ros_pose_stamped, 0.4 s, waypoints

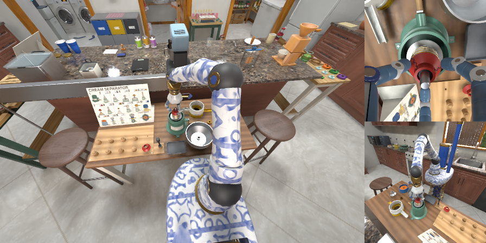R 554 125 190, -1 0 -100, -80 60 1, 53, tips 0 -33 146, 30 17 147, -31 18 147. Base. Head -6 54. Camera 13 143 800, 58 -7 -81, -11 -99 0
pose: {position: {x: 0.5545, y: 0.1246, z: 0.1902}, orientation: {x: 0.449, y: -0.893, z: -0.002, w: 0.004}}
gripper: {position: 0.0529}
thumb: {thumb_x: 0.0000, thumb_y: -0.0330, thumb_z: 0.1464}
index: {index_x: 0.0305, index_y: 0.0173, index_z: 0.1465}
middle: {middle_x: -0.0306, middle_y: 0.0176, middle_z: 0.1469}
base: {forward: 0.0000, left: 0.0000, turn_left: 0.000}
head: {pan: -0.113, tilt: 0.943}

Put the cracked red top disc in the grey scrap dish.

pose: {position: {x: 0.5545, y: 0.1248, z: 0.1907}, orientation: {x: 0.449, y: -0.893, z: -0.002, w: 0.004}}
gripper: {position: 0.0133}
thumb: {thumb_x: 0.0000, thumb_y: -0.0179, thumb_z: 0.1465}
index: {index_x: 0.0153, index_y: 0.0085, index_z: 0.1466}
middle: {middle_x: -0.0164, middle_y: 0.0098, middle_z: 0.1470}
base: {forward: 0.0001, left: 0.0000, turn_left: 0.000}
